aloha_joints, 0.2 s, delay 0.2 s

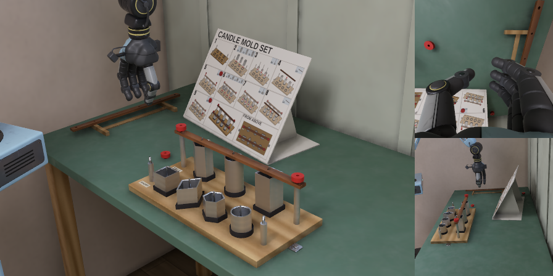R joints -7 26 -19 118 21 38 -93, 623 -57 134, 3 8 -100, 39 92 9, 33, tips 0 -32 175, 30 25 178, 0 25 178, -30 25 178. Torso joints 518. Base. Camera -624 -1020 719, 77 47 -43, 50 -87 -5
[-0.129, 0.452, -0.324, 2.068, 0.372, 0.656, -1.631, 0.22, 0.000, -0.032, 0.175, 0.030, 0.025, 0.178, 0.000, 0.025, 0.178, -0.030, 0.025, 0.178, 0.518, 0.000, 0.000, 0.000]

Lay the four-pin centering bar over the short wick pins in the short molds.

[-0.242, 0.596, -0.281, 1.929, 0.409, 0.639, -1.525, 0.21, 0.000, -0.031, 0.176, 0.030, 0.026, 0.178, 0.000, 0.026, 0.178, -0.030, 0.026, 0.178, 0.519, 0.000, 0.000, 0.000]
